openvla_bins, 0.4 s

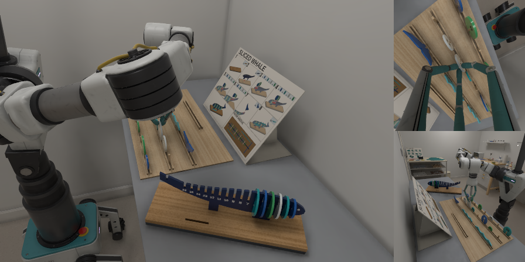R -128 -34 877, -6 81 58, -75 -42 51, 6, tips 0 -8 200, 10 7 200, -7 4 200. Base. Camera 1429, 5 -81 -59

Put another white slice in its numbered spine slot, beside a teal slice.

129 122 124 128 128 128 0 128 133 126 119 123 124 137 123 124 128 128 128
